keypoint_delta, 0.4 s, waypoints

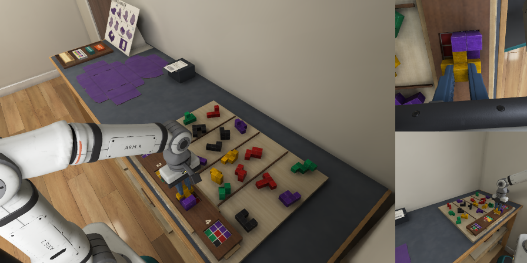R -84 648 431, 1 100 -1, -79 0 -61, 18. Camera 725, -4 69 73, 100 6 0

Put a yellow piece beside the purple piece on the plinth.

R499512501495500495506500504
